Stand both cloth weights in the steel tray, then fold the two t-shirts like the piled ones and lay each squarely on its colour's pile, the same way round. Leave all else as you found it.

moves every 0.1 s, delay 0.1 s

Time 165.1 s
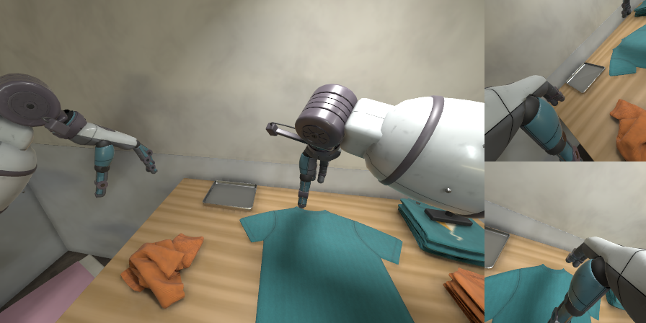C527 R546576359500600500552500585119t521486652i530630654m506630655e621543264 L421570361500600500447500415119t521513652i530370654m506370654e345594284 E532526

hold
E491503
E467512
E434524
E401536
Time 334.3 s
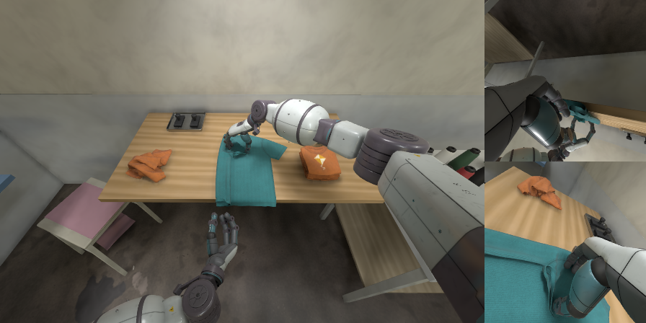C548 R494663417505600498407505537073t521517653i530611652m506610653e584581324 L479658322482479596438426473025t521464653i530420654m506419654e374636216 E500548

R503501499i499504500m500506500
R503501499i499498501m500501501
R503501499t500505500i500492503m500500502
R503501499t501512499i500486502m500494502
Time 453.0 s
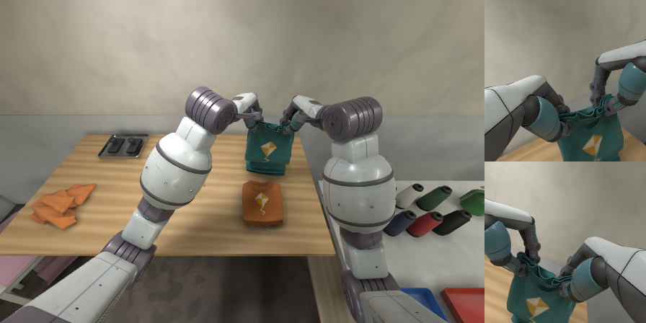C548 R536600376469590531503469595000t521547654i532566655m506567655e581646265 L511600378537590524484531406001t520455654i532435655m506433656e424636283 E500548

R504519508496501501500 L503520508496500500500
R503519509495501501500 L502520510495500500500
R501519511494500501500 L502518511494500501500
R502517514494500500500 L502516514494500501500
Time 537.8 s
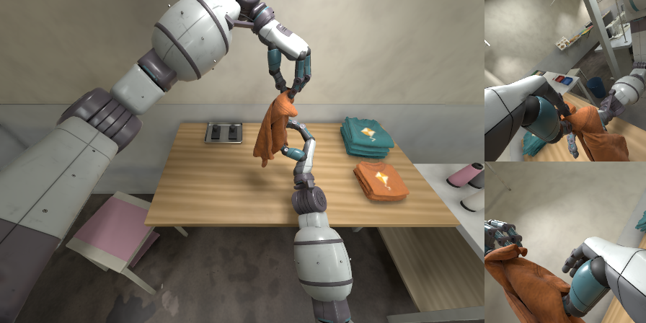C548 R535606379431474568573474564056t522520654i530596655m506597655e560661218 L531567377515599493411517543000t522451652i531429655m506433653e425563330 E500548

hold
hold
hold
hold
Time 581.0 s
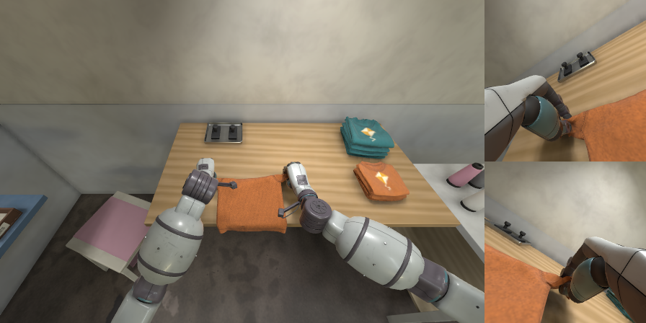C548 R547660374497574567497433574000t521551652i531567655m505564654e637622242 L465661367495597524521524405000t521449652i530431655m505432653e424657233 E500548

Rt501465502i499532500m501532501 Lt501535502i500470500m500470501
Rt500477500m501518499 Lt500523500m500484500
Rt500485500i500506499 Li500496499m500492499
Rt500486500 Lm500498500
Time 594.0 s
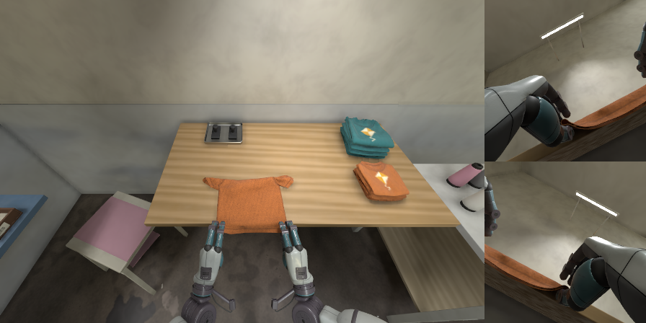C548 R536667317486517598497401517018t522536653i530576655m506573655e632631208 L479667316514518597498598482015t522460654i530422654m506427655e399645180 E500548

Rt500505500i500495500m500495500 Lt500494500i500504500m500505500
Rt500505500i500495500m500495500 Lt500494499i500505500m500506499
Rt500505500i500495500m500495500 Lt500494499i500505500m500506499
Rt500505500i500495500m500495500 Lt500495500i500505500m500505500
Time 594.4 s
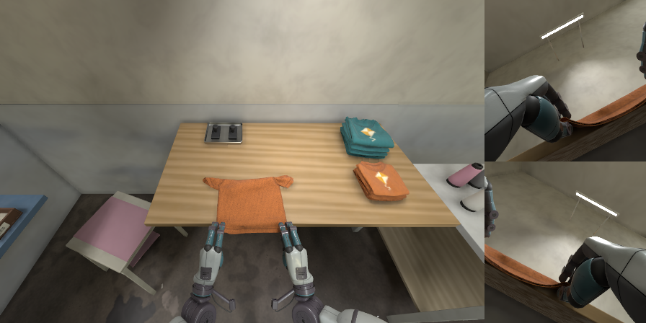C548 R536667317486517598497401517006t521542653i530570655m506567655e632631208 L479667316514518597498598482003t522453654i530427655m506434655e399645180 E500548

Rt500505500i500494500m500495500 Li500505500m500504500
Rt500505500i500494500 Lt499496500i500505500
Rt500506500i500494499 Lt500493499i500506499
Rt500508499 Lt500497499i500507499
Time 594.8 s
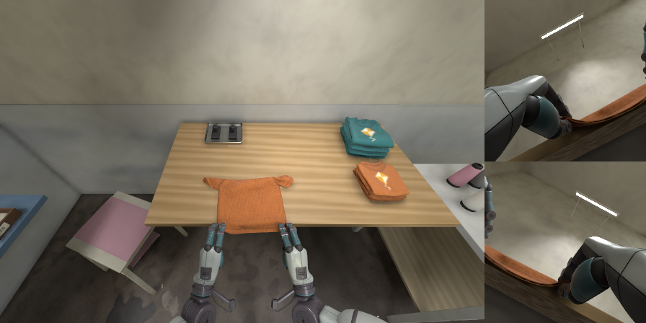C548 R536667317486517598497401517000t521545654i530565656m506562655e632631208 L479667316514518597498598482000t522451654i530432656m506437655e399645180 E500548

Rt501513496i499490497m500496498 Lt500492497i500506498
Rt502524491i499482493m500492496 Lt501481493i499513495m501507497
Rt504532486i498476490m501489494 Lt503470488i499518492m501510495
Lt503467487i499521491m501511495
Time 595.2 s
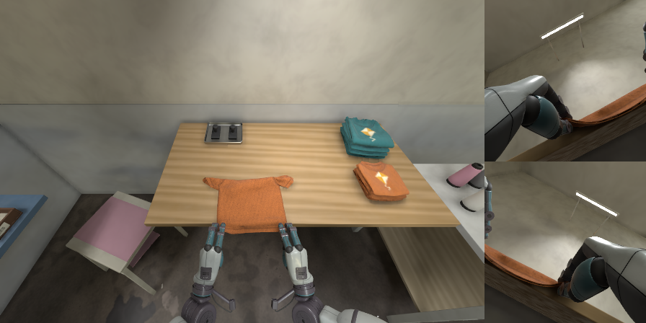C548 R536667317486517598497401517000t521546654i531563655m506559654e632631208 L479667316514518597498598482000t522451654i530433655m506438655e399645180 E500548

Ri497479491
Li497520491m501510494
Lm501510494
Rt504532487 Lt502470487
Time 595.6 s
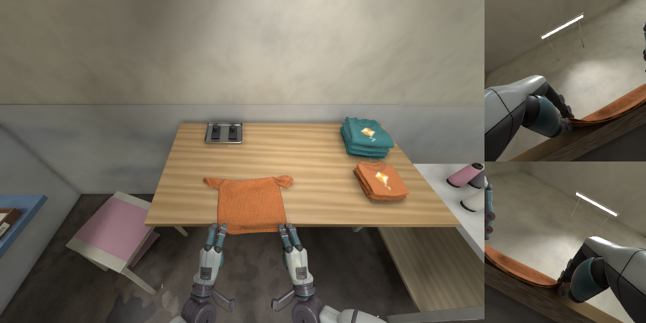C548 R536667317486517598497401517000t521546654i529563655m507560654e632631208 L479667316514518597498598482000t521448654i530433656m506439655e399645180 E500548

Li501523491
hold
hold
hold
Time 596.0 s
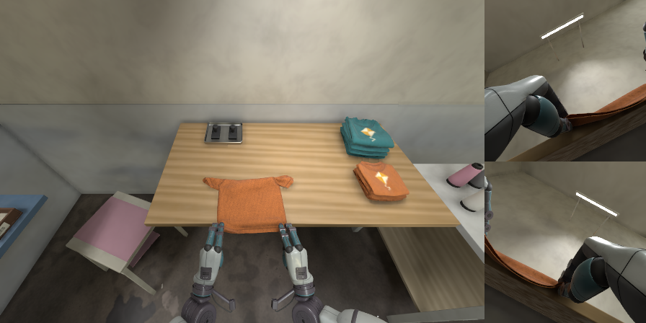C548 R536667317486517598497401517000t520546654i529563655m507560654e632631208 L479667316514518597498598482000t522449654i525432656m506439655e399645180 E500548

hold
hold
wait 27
Re494504487
Re487508474
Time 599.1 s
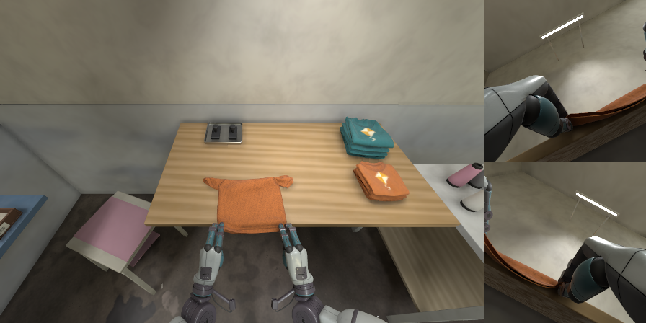C548 R536667317486517598497401517000t520546654i529563655m507560654e631631205 L479667316514518597498598482000t523449654i525432656m506439654e399645180 E500548

R499500499e484509470
Re483508471
Re481508471
Re479508471
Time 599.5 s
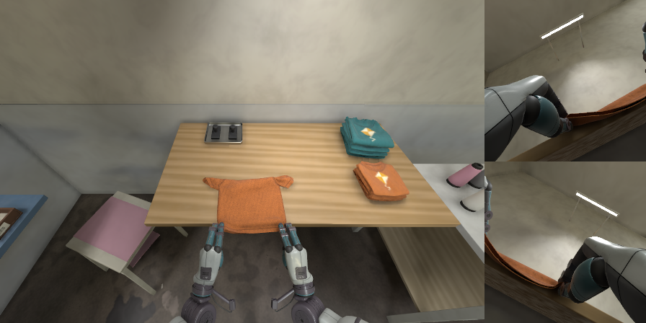C548 R536667317486517598497401517000t520546654i529563655m507560654e626634196 L479667316514518597498598482000t523449654i525432656m506440654e399645180 E500548

Re478508472
Re476508473
Re475508474
Re474507475
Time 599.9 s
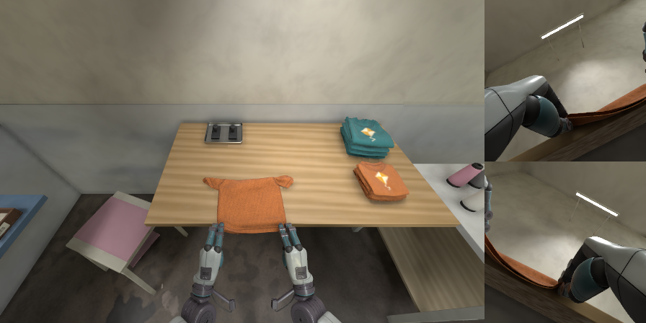C548 R536667317486517598497401517000t520546654i529563655m507560654e613639181 L479667316514518597498598482000t523449654i525432656m506440654e399645180 E500548

Re473506476
Re472506478
Re471506479
Re471505480
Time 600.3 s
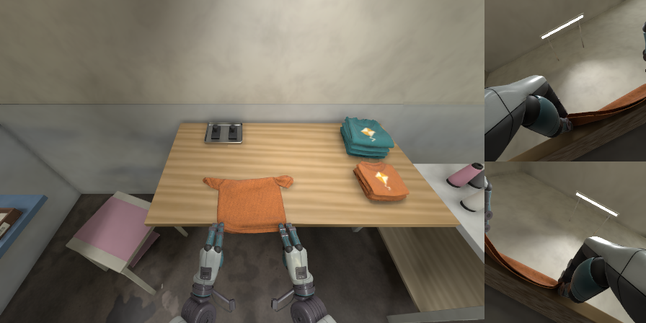C548 R536667317486517598497401517000t520546654i529563655m507560654e601641171 L479667316514518597498598482000t523449654i525432656m506440654e399645180 E500548

Re470505482
Re470504483
Re470504485
Re470504487
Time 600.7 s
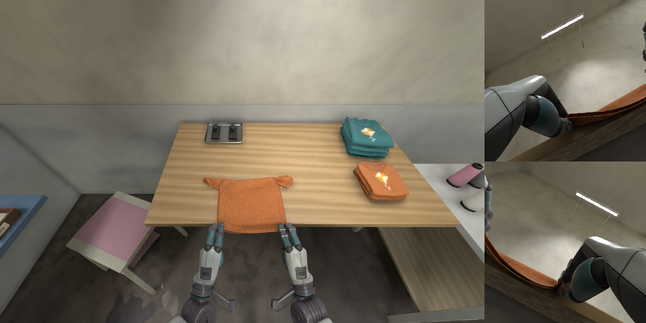C548 R536667317486517598497401517000t520546654i529563655m507560654e588643164 L479667316514518597498598482000t523449654i525432656m506440654e399645180 E500548

Re470503488
R500495501498500501500e477500488 L500494501498500500500
R500488501495500501500 L500487502495500500500
R500479503492500500500 L500479503492500500500
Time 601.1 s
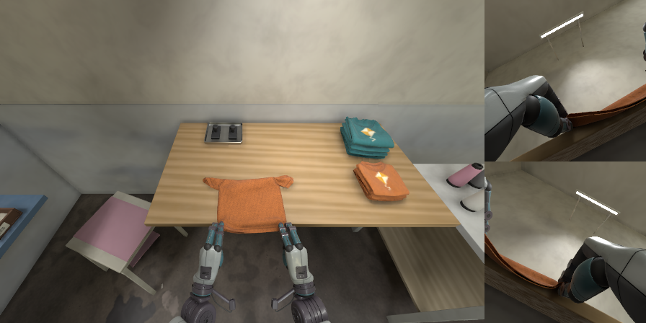C548 R537665317486520597498402520000t520546654i529563655m507560654e579643159 L479665317513521597498598479000t523449654i525432656m506440654e399644178 E500548

R500470505490500500500 L500471505490500500500e506495477
R500467507489500500500 L499467508489500500500e514496475
R499467509490500500500 L499467509490500500500e522499476
R499468512491500500500 L499467512491500500500i504523490e533503477
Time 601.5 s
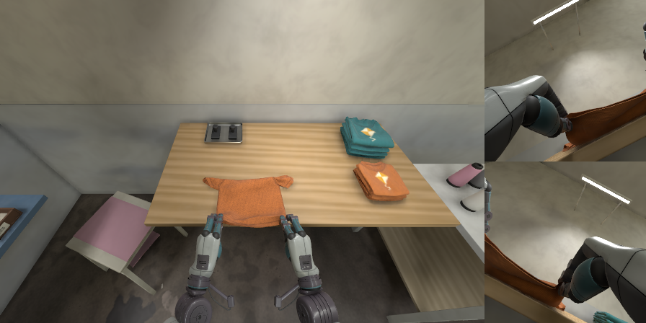C548 R536652321486535593497406535000t520546654i529563655m507560654e576641154 L479652320513536592498593464000t524448654i525432656m506440654e404643169 E500548

R500470513492500500500 L500469514492500500500e549507476
R501474512494501500500 L500474513493500500500e554507480
R500482509495501500500 L500483509495500500500e546505486
R500487507496500500500 L499488507497500500500e544504490
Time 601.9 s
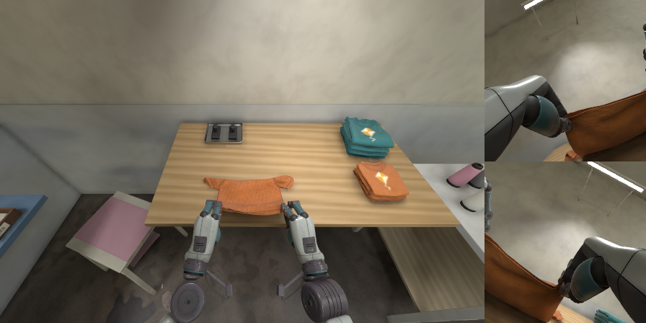C548 R536642325486545588497411545000t520546654i529563655m507560654e567643155 L479642325514545588497589454000t524448654i525432656m506440654e425645160 E500548

R499488507497500500500 L499487507498499499500e535504495
R500488507497500500500 L500485507498499499500e497504509
R500485509497500500500 L500485509496500500500e456506528
R499482512495500500500 L499482513494500500500e438506544
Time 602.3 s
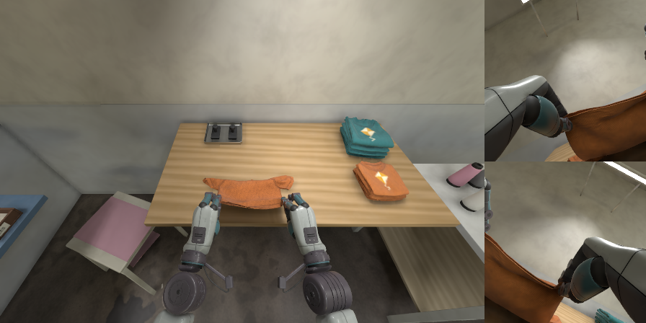C548 R536637328486549586497413549000t520546654i529563655m507560654e562645158 L479635328513549586498587451000t524448654i525431656m506440654e424647165 E500548

R498478516493500500500 L499480516493500500500
R500475518493500500500 L500476518493501500500
R501474520493500500500e483517535 L502476520492501500500
R501474521493500500500e497518542 L502475522492500500500
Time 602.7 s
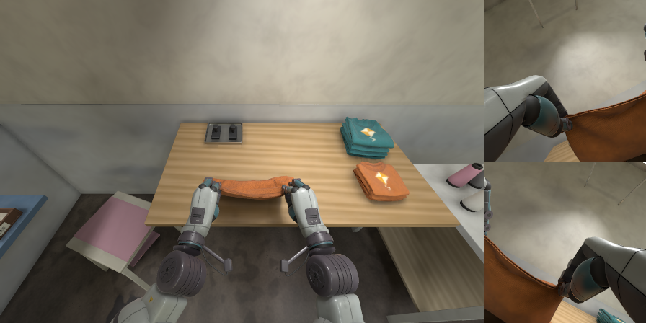C548 R536627336486558581497418558000t520546654i529563655m507560654e553651169 L479626336514558580498581442000t524448654i525431656m506440654e404649189 E500548

R501475523492500500500e507517547 L501475523492500500500
R500475524492500500500e516515552 L501475523492501500500
R500475524493500500500e525513556 L500475524492501500500
R501477524493500500500e525510559 L500477524492500500500
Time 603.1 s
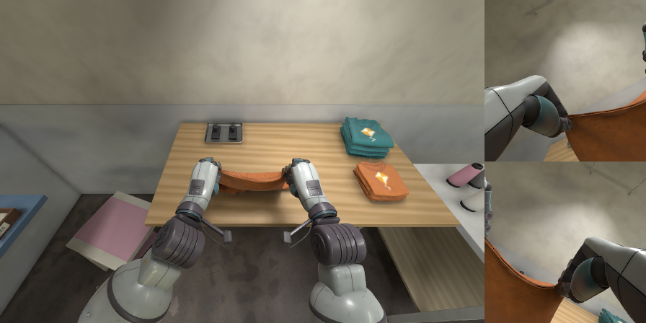C548 R536616345486566573497426567000t520546654i529563655m507560655e559658191 L479616345514567573498574433000t524448654i525431656m506440654e396649214 E500548

R501477525492500500500e515507562 L501477525493500500500
R500477526492500500500e504504563 L501477526493500500500
R499478526493500500500e512500563 L500478527492500500500
R499479526494500500500e531495562 L499479527493500499500
